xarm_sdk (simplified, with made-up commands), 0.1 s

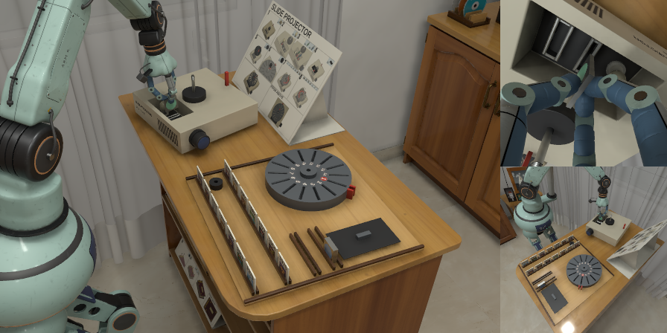R 370 353 107, 13 -5 -99, -20 98 -8, 2, tips 0 -11 146, 6 5 145, -6 5 145. Base. Camera 9 -994 918, 33 72 -61, 91 -42 0
arm.set_servo_cartesian([369.9, 353.4, 107.3, -175.5, 6.8, -168.1])
arm.set_gripper_position(12)
arm.move_thumb(0.0, -11.4, 146.1)
arm.move_index(5.9, 4.8, 145.4)
arm.move_middle(-6.3, 4.8, 145.1)
base.move(0.0, 0.0, 0.0)

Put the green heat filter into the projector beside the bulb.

arm.set_servo_cartesian([369.9, 353.5, 96.3, -175.9, 6.8, -168.2])
arm.set_gripper_position(0)
arm.move_thumb(0.0, -0.5, 140.6)
arm.move_index(-4.9, -2.5, 138.4)
arm.move_middle(4.4, -2.4, 138.2)
